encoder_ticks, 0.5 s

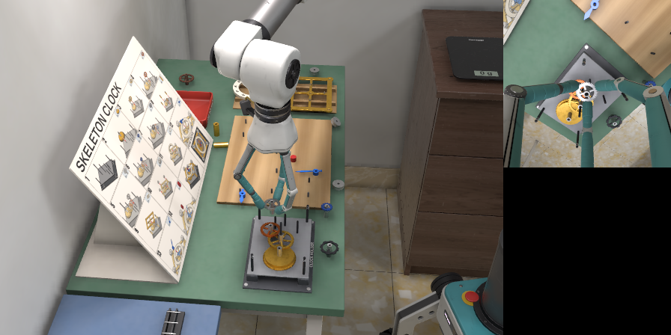R joints 104 13 -109 68 -75 79 57, 611 37 92, 0 0 -100, -100 8 0, 24, tips 0 -19 199, 16 9 199, -15 9 199. Torso joints 303. Base. Camera 770 931 946, -10 -76 -65, -99 15 -2
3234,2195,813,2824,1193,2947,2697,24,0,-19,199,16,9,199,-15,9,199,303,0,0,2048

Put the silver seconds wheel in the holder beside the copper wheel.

3230,2198,814,2837,1186,2944,2645,10,0,-18,199,13,8,198,-13,8,199,303,0,0,2048
